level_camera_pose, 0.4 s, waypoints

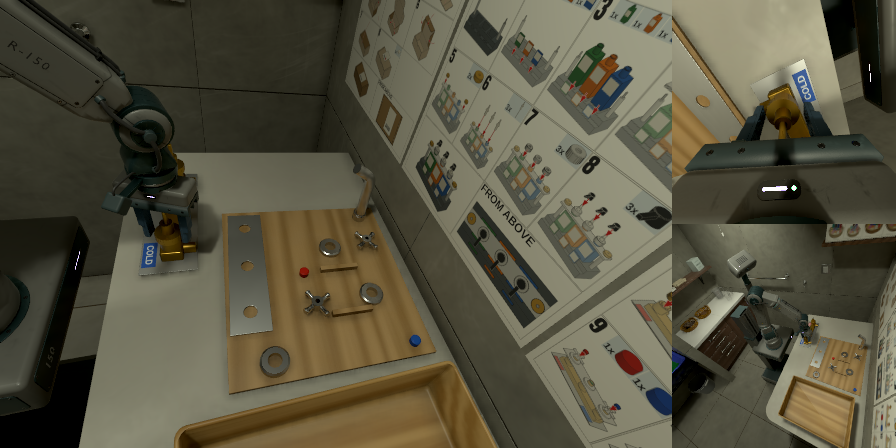R -218 487 411, 0 100 0, -100 0 6, 56. Base. Camera 1432, 13 70 70, 98 -19 0
R446622353500600500400500506056 B500500500

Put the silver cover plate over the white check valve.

R446617352500600500400500506056
